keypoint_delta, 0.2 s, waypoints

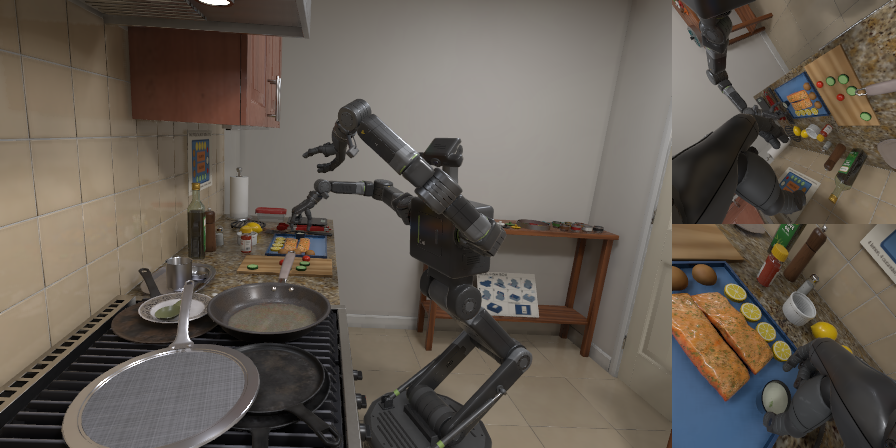R -141 446 1851, 0 100 0, -93 0 -36, 40, tips 15 9 124, 15 84 126, 6 44 74, -10 40 66, -22 40 59. L -62 92 1271, -85 40 34, -52 -49 -70, 66, tips 15 -6 124, 24 -88 125, 6 -87 126, -10 -40 66, -22 -39 60. Base. Camera 1417, 1 22 98, 100 -6 0

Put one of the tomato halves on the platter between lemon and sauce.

R507491448496501501506501499t500500500i500500500m500500500r500500500l501499501 L500500500498498496503502503m500500500r500500500l500500500 B500500500
